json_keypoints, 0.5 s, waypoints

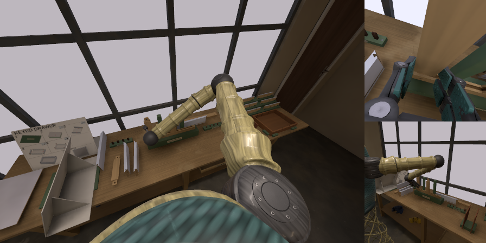R 725 -240 965, 68 -22 -70, -31 -95 1, 44. Base. Head -39 43. Camera 114 -53 1670, 57 -46 -68, -62 -78 0
{"arm": {"points": [643.8, -212.9, 1049.0, 734.7, -209.1, 964.4, 714.9, -270.3, 964.8]}, "base": [0.0, 0.0, 0.000], "head": [-0.675, 0.754]}

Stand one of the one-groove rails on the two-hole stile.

{"arm": {"points": [644.4, -213.0, 1025.1, 733.7, -213.7, 940.5, 717.0, -265.5, 940.9]}}
